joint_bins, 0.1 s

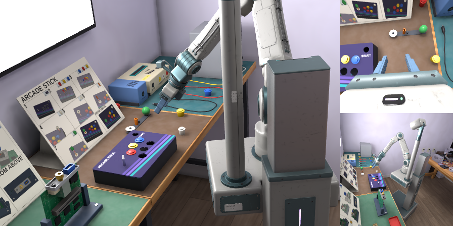R joints 8 35 59 130 -102 14 -110, 396 364 118, 24 52 -82, 91 -41 0, 51. Torso joints 495. Base. Camera -1238 284 867, 90 3 -43, -1 -100 -9

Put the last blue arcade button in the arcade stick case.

136 130 125 124 125 127 130 118 128 128 128 128
